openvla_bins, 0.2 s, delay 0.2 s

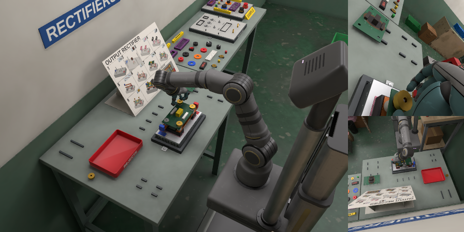R 28 -61 1370, -1 71 70, 80 -42 44, 21, tips 13 16 91, 14 62 92, 6 37 56. Base. Camera 1032, 0 -71 -71

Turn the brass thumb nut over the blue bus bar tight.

128 128 129 127 71 70 67 128 128 128 128 128 128 128 128 129 128 128 128
